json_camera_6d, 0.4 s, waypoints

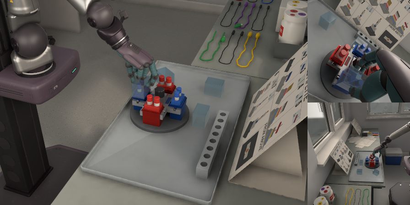R -37 -68 1234, 2 80 60, 94 19 -28, 36, tips 15 20 124, 24 70 125, 7 70 125, -10 43 56, -22 42 51. Base. Camera 778, -1 -82 -58
{"arm": {"position": [-0.037, -0.068, 1.234], "rotation": [0.340, -0.567, 0.750, 0.940, 0.192, -0.281], "gripper": 0.036, "thumb": [0.015, 0.020, 0.124], "index": [0.024, 0.070, 0.125], "middle": [0.007, 0.070, 0.125], "ring": [-0.010, 0.043, 0.056], "little": [-0.022, 0.042, 0.051]}, "base": [0.000, 0.000, 0.000]}

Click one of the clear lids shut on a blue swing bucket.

{"arm": {"position": [-0.036, -0.063, 1.237], "rotation": [0.340, -0.572, 0.746, 0.940, 0.195, -0.279], "gripper": 0.059, "thumb": [0.015, 0.004, 0.124], "index": [0.023, 0.089, 0.125], "middle": [0.006, 0.089, 0.125], "ring": [-0.010, 0.043, 0.059], "little": [-0.022, 0.040, 0.055]}, "base": [0.000, 0.000, 0.000]}
